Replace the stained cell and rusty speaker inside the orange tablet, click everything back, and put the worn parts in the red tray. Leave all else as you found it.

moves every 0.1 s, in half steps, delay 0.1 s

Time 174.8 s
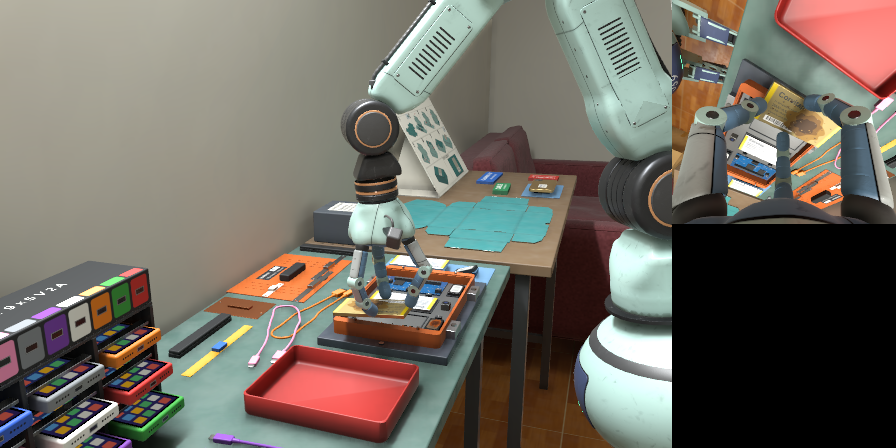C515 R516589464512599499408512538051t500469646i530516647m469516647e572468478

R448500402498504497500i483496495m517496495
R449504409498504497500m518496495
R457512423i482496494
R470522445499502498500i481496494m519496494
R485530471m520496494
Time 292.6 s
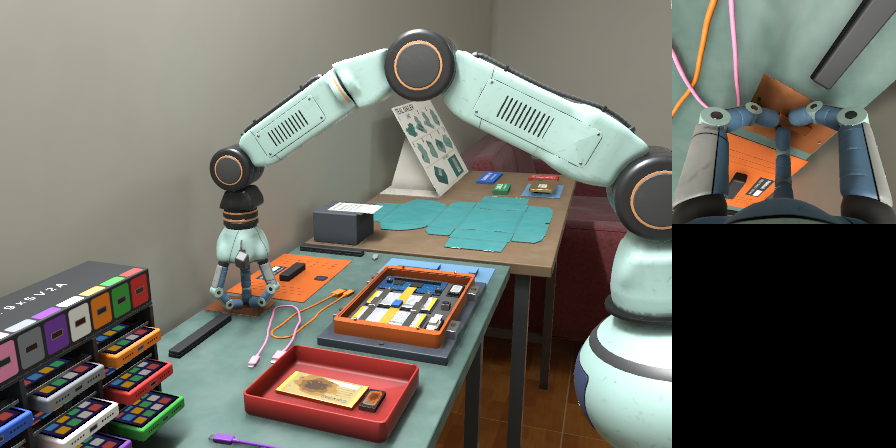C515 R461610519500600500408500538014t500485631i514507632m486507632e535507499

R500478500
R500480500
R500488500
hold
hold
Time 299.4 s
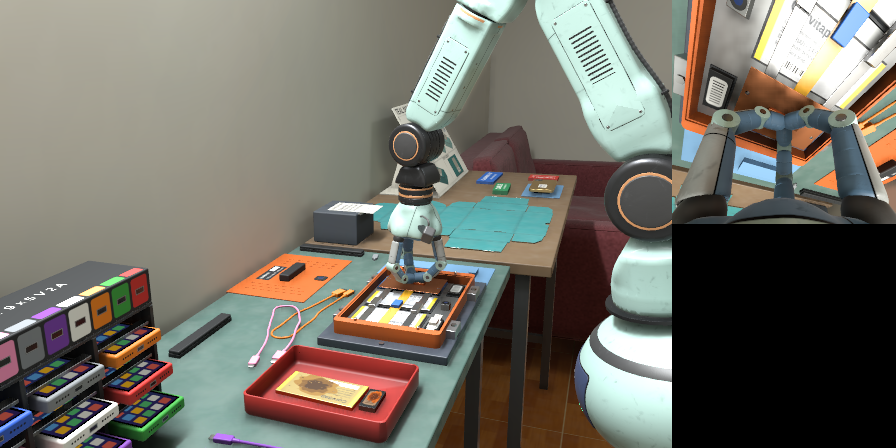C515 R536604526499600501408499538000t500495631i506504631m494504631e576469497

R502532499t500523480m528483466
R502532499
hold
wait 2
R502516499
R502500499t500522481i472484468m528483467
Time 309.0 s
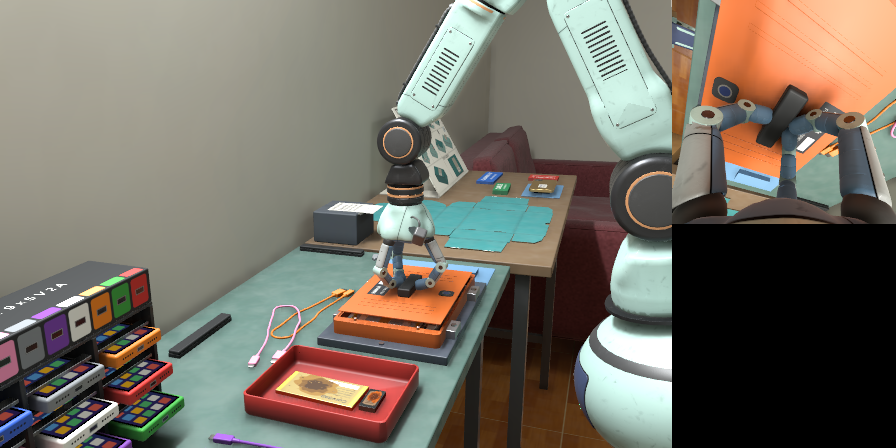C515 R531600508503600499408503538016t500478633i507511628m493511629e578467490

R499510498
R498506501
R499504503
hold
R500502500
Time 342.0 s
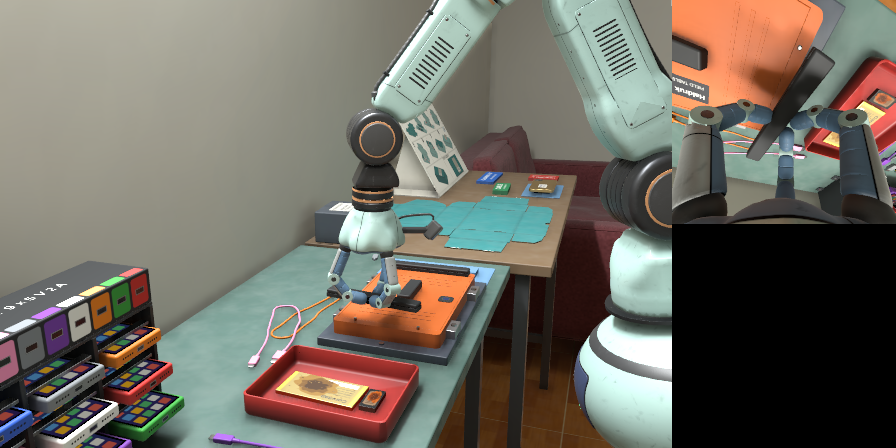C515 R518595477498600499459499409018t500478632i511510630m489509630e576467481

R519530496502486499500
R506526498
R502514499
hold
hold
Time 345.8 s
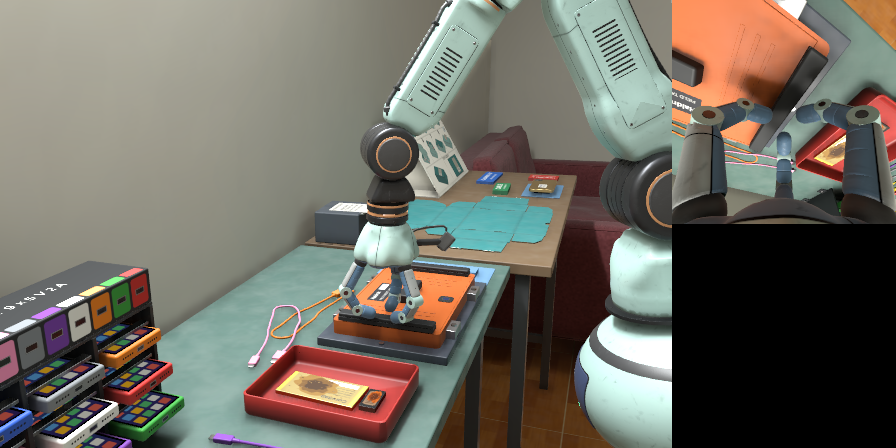C515 R520599477498600500462499408028t500478632i519511633m481511632e574467481

R502500503501500497500t500503500i496498500m504498500
R502500503t500503500i496498500m504498500
R501500504t500504500i496498500m504498500
Rt500504500i496498500m504498500
R502500503499500498500t500504500i496497500m504497500
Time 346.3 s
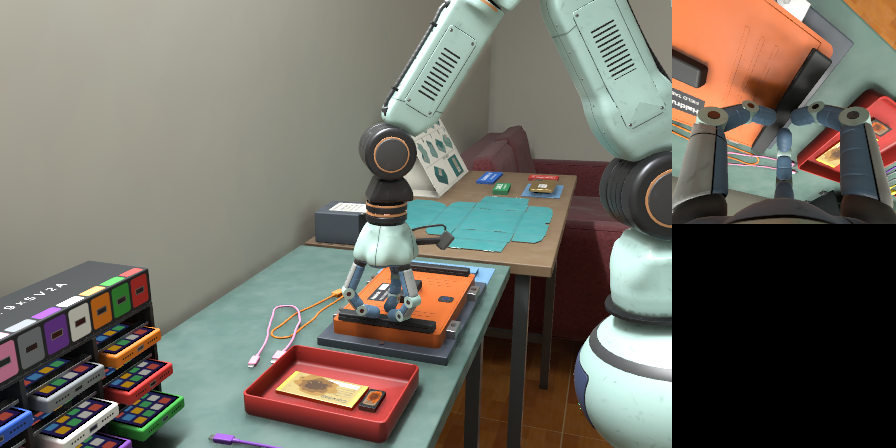C515 R520599478500600500462500408015t500484633i513508633m487508632e574468482

Rt500504500i496497500m504497500
R501500502t500504500i496497500m504497500
R501500502t500505500i495498500m504498500
R501502502t500505500i495498500m504498500
R500504500t500505500i495498500m504498500
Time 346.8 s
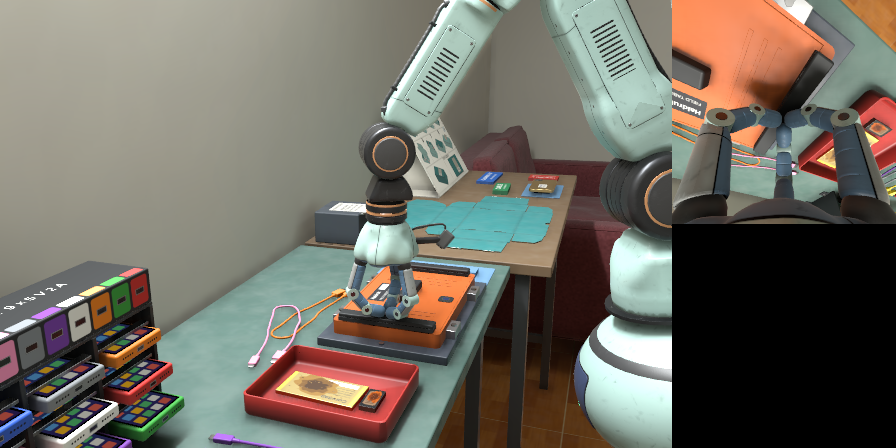C515 R520599478500600500462500408001t500491633i507504633m493504633e574468482

R500506500t500505500m504498500
R500510500t500502498i496498497m503498498
R500514500t500507494i490494491m510494492
R500520500t500517486i478487478m521488479
R498524501t500524478i471483464m528483465
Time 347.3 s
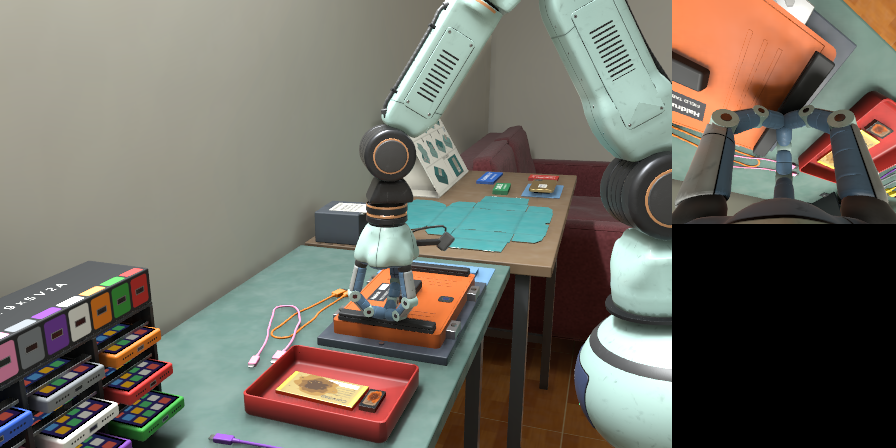C515 R520600478500600500462500408000t500493631i506503631m495503631e573468482

R498526501t500524478i470483464m529484465
R498530501t500523479
R498532501i471483465
hold
R498534501
Rm529484466
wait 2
R498516501
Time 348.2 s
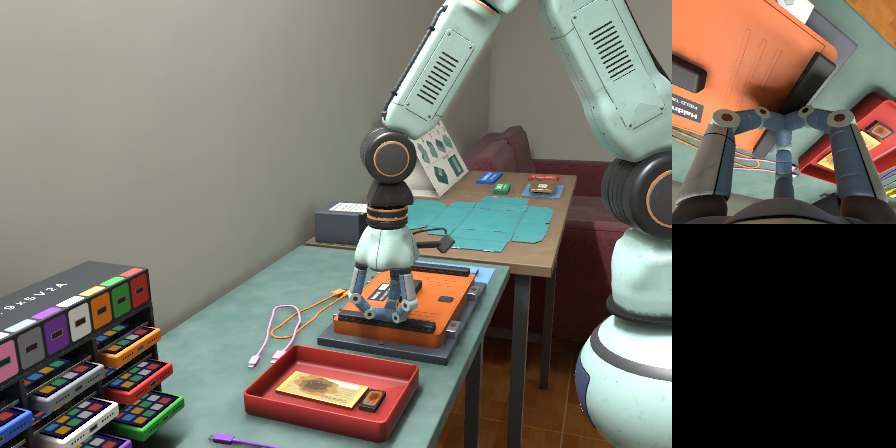C515 R520600478500600500462500408000t500494631i505503631m495503631e572468482

R498502501t500522480i471483466m528484467
R498490501t500513487i479488478m520489478
R501480502t500495498i500500495m500500495
R501476502t500481501i516510500m484510500
R500482500t500480503i518511502m482511502
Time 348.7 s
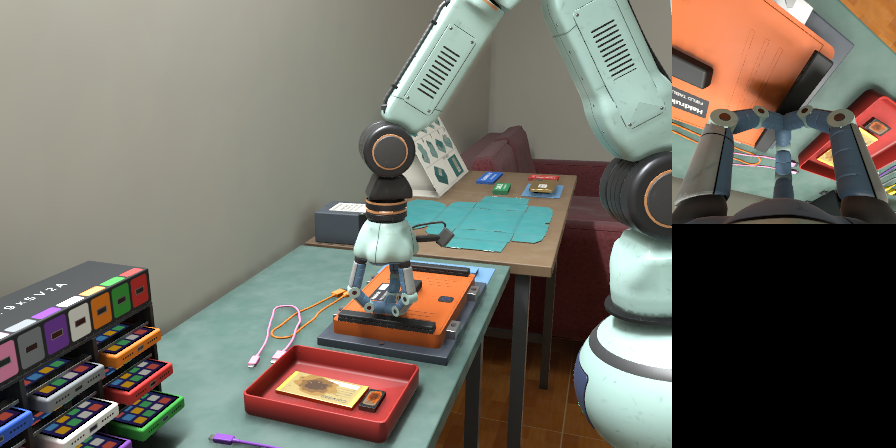C515 R520597479500600500462500408005t500487630i508504629m492504629e575467482

R499490498
R500496500t500495501
hold
Rt500500499i501501500
R500498500
R500486500
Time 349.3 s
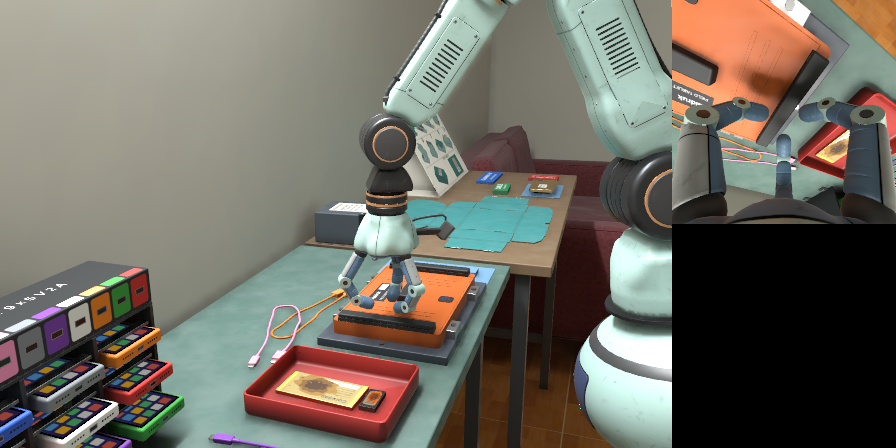C515 R520595479500600500462500408038t500473633i523513633m477513632e577466482

R500470500t500495500i505503500m495503500
R502454499t500491507i515509514m485509514
R504440499t500476514i523513514m478513514
R509428499t500470512i526515510m474515510
R512420499
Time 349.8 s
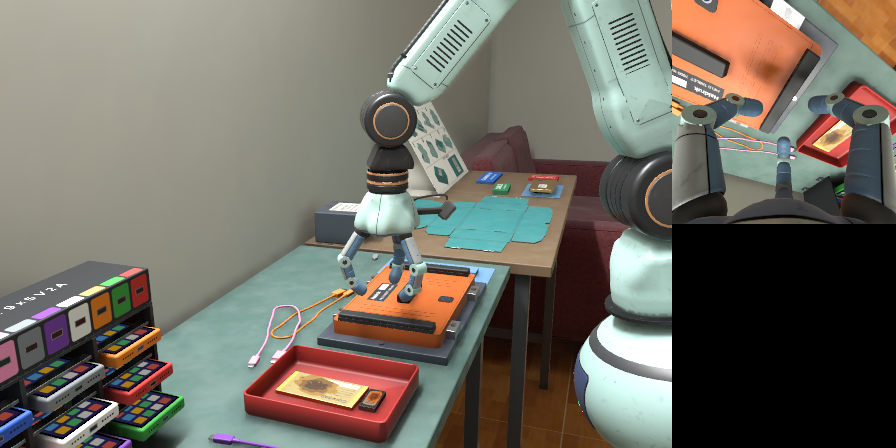C515 R521582478500600500462500408087t500450646i545526647m455526646e587462482

R512416499
R510422500m497502500
R508442502t500498500
R506462501t500498500
R502480499
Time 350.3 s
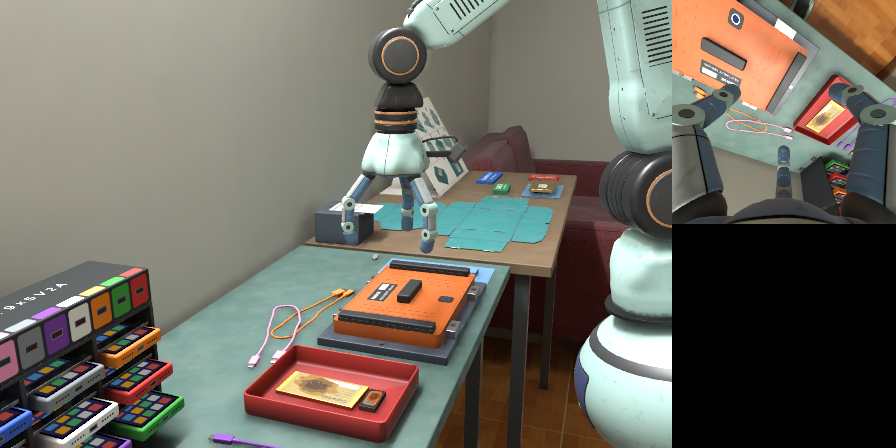C515 R524564479500600500462500408110t500438647i554532647m445531647e600459482

hold
hold
hold
hold
hold
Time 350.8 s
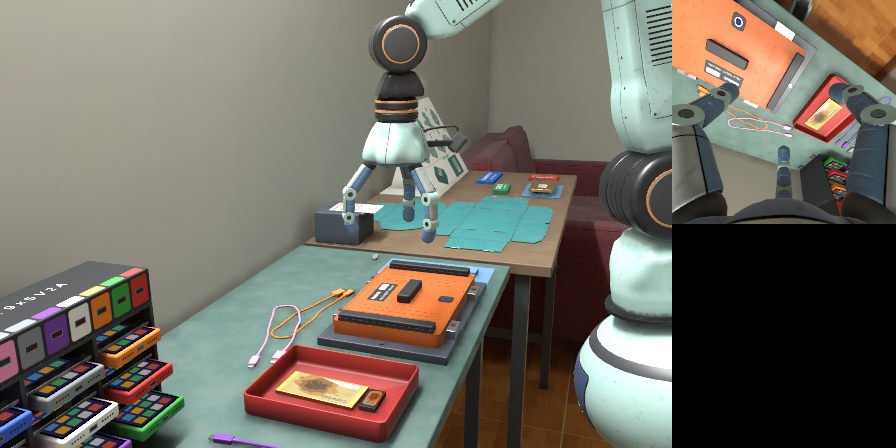C515 R524563478500600500462500408110t500437647i554532647m445531647e600459482

hold
hold
hold
hold
hold
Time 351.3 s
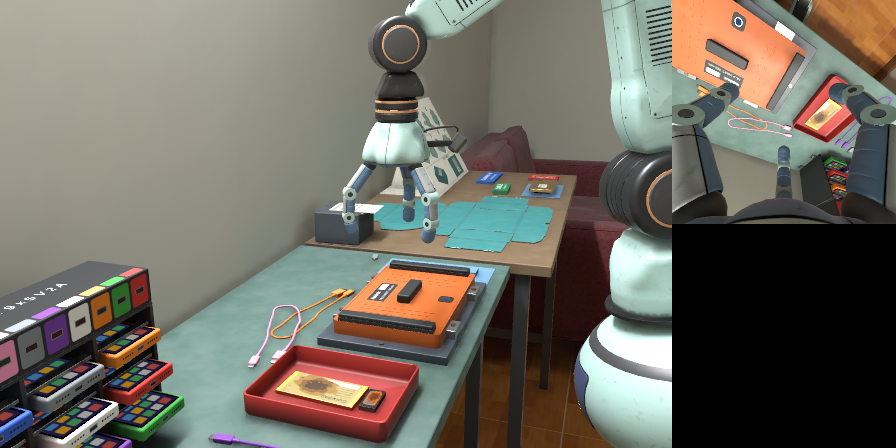C515 R524563478500600500462500408110t500437647i554532647m445531647e600459482

done
